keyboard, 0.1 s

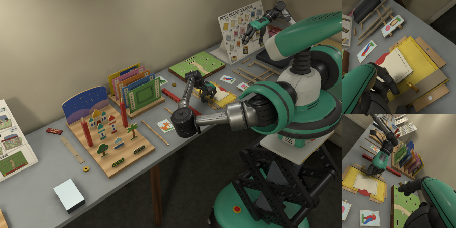R 445 767 1396, -23 97 -12, -86 -26 -43, 96, tips 15 -12 123, 24 105 125, 7 106 125, -10 40 66, -22 39 59. L 197 986 1163, 2 100 -1, -78 1 -63, 12, tips 18 -28 107, 18 -64 108, 6 -45 62, -10 -43 56, -22 -42 51. Base. Camera 992, 0 68 73, 100 0 0

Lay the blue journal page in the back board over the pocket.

R> x1 L> r11 w1 z6 thumb 0 0 -1 middle 0 1 3 ring 0 -1 0 little -1 -1 1
